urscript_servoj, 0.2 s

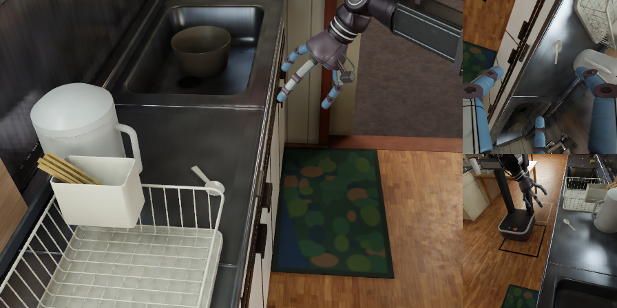R joints -38 105 127 26 -71 -56, 576 548 344, 0 53 -85, 0 85 53, 127, tips 0 -72 146, 62 36 147, -62 36 147. Torso joints 745. Camera -436 511 973, 77 15 -62, 14 -99 -7
servoj([-0.6700, 0.105, 0.127, 0.4564, -1.2381, -0.9772])
rq_move(27)
set_thumb([0.000, -0.072, 0.146])
set_index([0.062, 0.036, 0.147])
set_middle([-0.062, 0.036, 0.147])
set_torso([0.745])

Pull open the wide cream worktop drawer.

servoj([-0.6697, 0.105, 0.127, 0.4554, -1.2377, -0.9767])
rq_move(26)
set_thumb([0.000, -0.072, 0.147])
set_torso([0.743])
